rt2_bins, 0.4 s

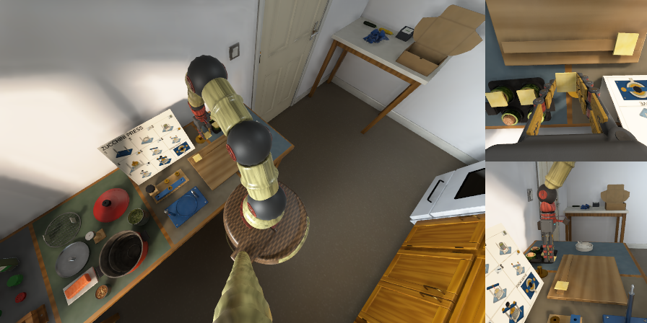R 625 -184 84, 1 0 -100, 12 99 0, 46. Base. Camera 19 144 986, 28 -33 -90, -75 -66 0

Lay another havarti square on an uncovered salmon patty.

0 181 74 127 129 129 130 171 128 128 128
